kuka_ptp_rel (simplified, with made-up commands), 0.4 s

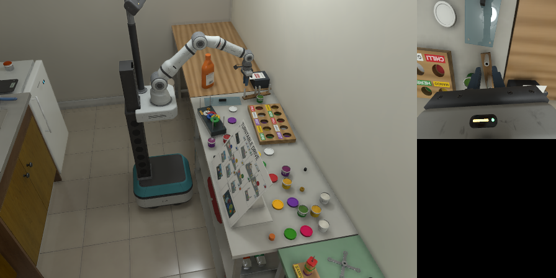R joints 0 40 77 0 62 -7, 696 -1 140, 1 0 -100, -13 99 0, 25. Torso joints 606. Base. Camera 25 -1991 1462, 14 73 -67, 98 -18 1

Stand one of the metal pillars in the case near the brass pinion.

PTP_REL {A1 -0.09, A2 1.86, A3 1.22, A4 0.00, A5 -3.07, A6 0.09}
